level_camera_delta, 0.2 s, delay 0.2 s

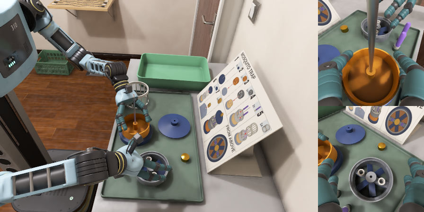R -8 571 376, 59 61 54, 68 0 -74, 112, tips 19 -73 127, 19 73 127, -19 73 127, -19 -73 127. L -66 597 544, 39 57 -72, -88 0 -48, 74, tips 19 49 134, 19 -41 136, -19 -61 131, -19 61 132. Base. Camera 673, 3 68 73, 100 -4 0

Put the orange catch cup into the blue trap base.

R500500500t500500500i500500500m500500500r500500500 L500504500500500500526t500515497i500480497m500500501r500500501 B500500500
